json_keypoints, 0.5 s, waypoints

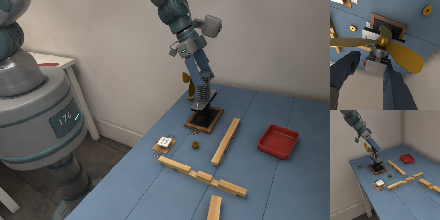R 665 180 983, 45 -12 -88, 27 96 1, 60. Base. Camera 733 -509 1340, -28 77 -58, 96 25 -12
{"arm": {"points": [610.6, 194.4, 1088.6, 653.9, 141.3, 982.4, 675.7, 218.0, 982.8]}, "base": [0.0, 0.0, 0.000]}

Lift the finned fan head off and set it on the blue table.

{"arm": {"points": [610.1, 194.0, 1088.0, 658.1, 157.3, 981.8, 670.4, 200.9, 982.0]}, "base": [0.1, 0.0, 0.000]}
